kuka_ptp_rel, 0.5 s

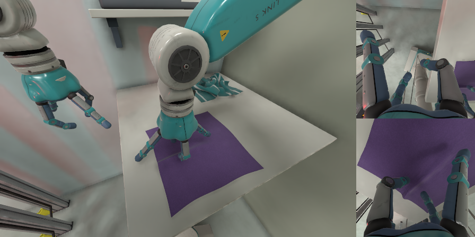R joints 87 20 -105 101 -101 59 85, 337 -24 36, 1 0 -100, -96 -29 -1, 35, tips 0 -25 123, 92 0 112, 0 24 123, -96 0 109. L joints 72 56 -85 111 -102 72 46, 410 219 91, 1 0 -100, 90 -43 1, 29, tips 0 22 122, 92 0 112, 0 -21 122, -92 0 112. Torso joints 496. Base. Head -6 42. Camera 159 -8 296, 74 -8 -67, -10 -99 0

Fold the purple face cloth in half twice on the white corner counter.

R: PTP_REL {A1 -1.11, A2 17.21, A3 -4.24, A4 6.91, A5 -1.40, A6 -4.33, A7 -4.49}
R: GRIP(37.4)
L: PTP_REL {A1 -2.70, A2 -12.55, A3 0.44, A4 5.38, A5 -7.93, A6 5.12, A7 41.20}
L: GRIP(36.3)
L: SET_index({index_x 2.7, index_y 0.0, index_z -1.9})
SET_torso({t1 -1.3})
